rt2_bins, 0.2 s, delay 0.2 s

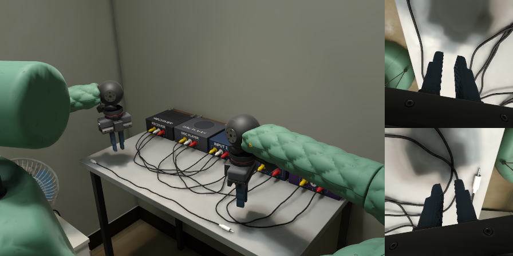R 621 34 857, 0 0 -100, -90 -44 0, 17. L 539 576 858, 0 0 -100, 99 -15 0, 17. Base. Camera 17 -521 1431, 57 72 -40, 77 -64 -5

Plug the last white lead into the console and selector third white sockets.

0 114 130 121 128 128 106 216 110 154 121 128 128 150 216 128 128 128
